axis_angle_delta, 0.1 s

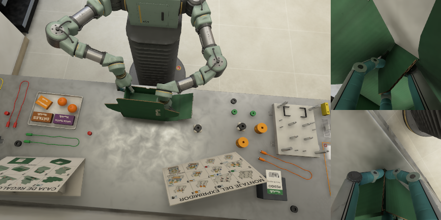R 450 -126 22, 16 14 -98, -33 94 8, 9, tips 0 -13 143, 7 3 141, -11 13 145. L 570 88 20, 16 -1 -99, 97 -17 16, 0, tips 0 6 146, 9 -4 144, -5 -2 145. Base. Camera 912 102 1149, -30 0 -95, -7 100 2

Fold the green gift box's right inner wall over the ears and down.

right position: 0.1 0.3 -0.1; rotation: -0.99 0.06 -0.13 7.9; gripper: 0.0; thumb: 0.1 0.5 -0.2; index: -0.7 -0.5 -0.4; middle: 1.1 -0.4 -0.6
left position: 0.0 0.1 -1.0; rotation: 0.07 0.99 0.14 1.5; gripper: 2.6; thumb: 0.0 -2.2 -1.5; index: -2.8 1.5 -2.1; middle: 2.6 1.4 -2.2
base: 0.0 0.0 0.0
